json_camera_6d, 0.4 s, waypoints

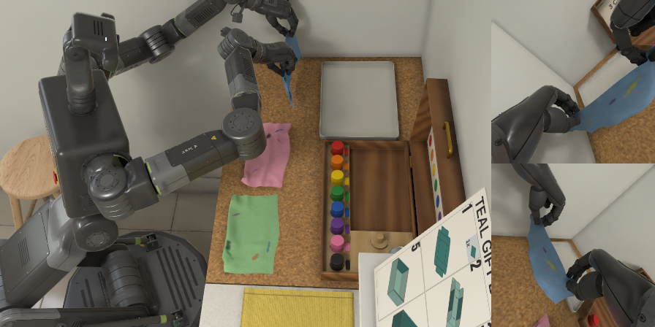R 112 -265 1859, 32 58 75, 81 -58 9, 0, tips 16 40 124, 24 55 125, 7 54 124, -10 43 56, -22 42 51. L 128 -401 1974, 37 55 75, -92 11 38, 0, tips 16 -42 125, 23 -58 125, 7 -54 127, -10 -43 56, -22 -42 51. Base. Camera 1433, -8 -64 -77
{"right": {"position": [0.112, -0.265, 1.859], "rotation": [-0.484, -0.579, 0.657, 0.813, -0.575, 0.092], "gripper": 0.000, "thumb": [0.016, 0.040, 0.124], "index": [0.024, 0.055, 0.125], "middle": [0.007, 0.054, 0.124], "ring": [-0.010, 0.043, 0.056], "little": [-0.022, 0.042, 0.051]}, "left": {"position": [0.128, -0.401, 1.974], "rotation": [-0.121, 0.827, -0.549, -0.920, 0.114, 0.375], "gripper": 0.000, "thumb": [0.016, -0.042, 0.125], "index": [0.023, -0.058, 0.125], "middle": [0.007, -0.054, 0.127], "ring": [-0.010, -0.043, 0.056], "little": [-0.022, -0.042, 0.051]}, "base": [0.000, 0.000, 0.000]}

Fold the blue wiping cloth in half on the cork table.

{"right": {"position": [0.141, -0.271, 1.845], "rotation": [-0.475, -0.560, 0.679, 0.798, -0.600, 0.063], "gripper": 0.000, "thumb": [0.016, 0.048, 0.121], "index": [0.022, 0.049, 0.123], "middle": [0.006, 0.050, 0.123], "ring": [-0.011, 0.042, 0.056], "little": [-0.021, 0.042, 0.052]}, "left": {"position": [0.156, -0.408, 1.960], "rotation": [-0.120, 0.826, -0.551, -0.900, 0.143, 0.412], "gripper": 0.000, "thumb": [0.016, -0.054, 0.120], "index": [0.023, -0.055, 0.124], "middle": [0.006, -0.045, 0.123], "ring": [-0.011, -0.044, 0.055], "little": [-0.021, -0.042, 0.051]}, "base": [0.000, 0.000, 0.000]}
